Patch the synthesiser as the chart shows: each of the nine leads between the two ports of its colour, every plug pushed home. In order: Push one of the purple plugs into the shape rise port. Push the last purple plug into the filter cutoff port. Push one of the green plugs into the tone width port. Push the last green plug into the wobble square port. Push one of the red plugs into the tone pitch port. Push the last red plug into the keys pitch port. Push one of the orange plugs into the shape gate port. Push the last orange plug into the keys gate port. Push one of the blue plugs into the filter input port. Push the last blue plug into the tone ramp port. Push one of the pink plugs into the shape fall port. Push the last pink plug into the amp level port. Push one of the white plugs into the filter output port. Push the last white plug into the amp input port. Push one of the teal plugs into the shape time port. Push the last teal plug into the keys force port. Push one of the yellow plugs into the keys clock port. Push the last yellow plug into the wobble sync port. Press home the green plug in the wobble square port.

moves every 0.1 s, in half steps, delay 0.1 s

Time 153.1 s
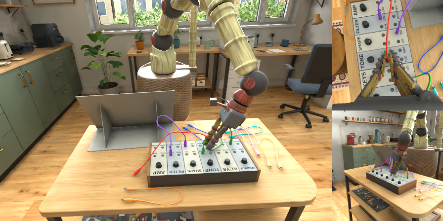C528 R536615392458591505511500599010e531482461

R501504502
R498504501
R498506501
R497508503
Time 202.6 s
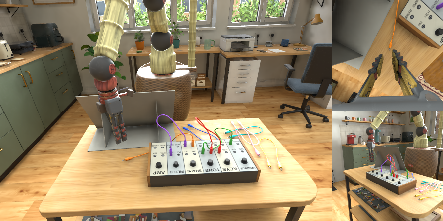C528 R443609403503600501558499418026e467465473

R497500503
hold
hold
hold
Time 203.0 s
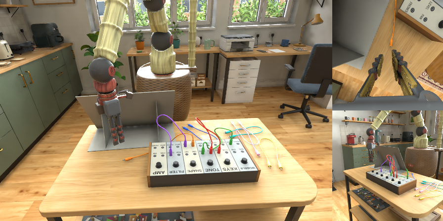C528 R442610403501600500554500416026e466465472

hold
R504498502
R506498500
hold
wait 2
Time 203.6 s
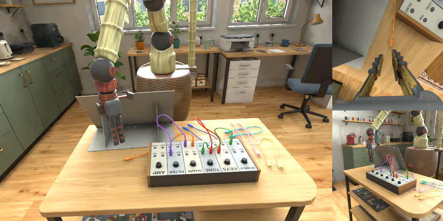C528 R443610402501600500554500416026e467465472

R508508504500504500500
R514522504500508500500
R525540505500512500500
R532554504498516501500
R538568507500520500500
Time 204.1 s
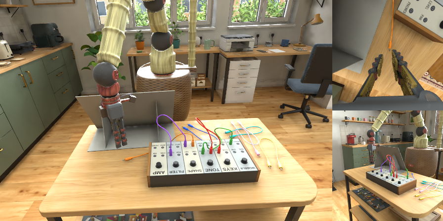C528 R445615403501600500550500413026e467468470

R538570507500520500500
R528564505498516501500
R517554504498510501500
R508542504
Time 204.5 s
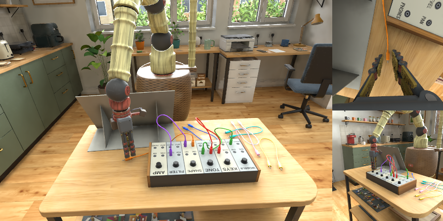C528 R452630403500600500538500407026e469476464

R504528502
R501514502
hold
hold
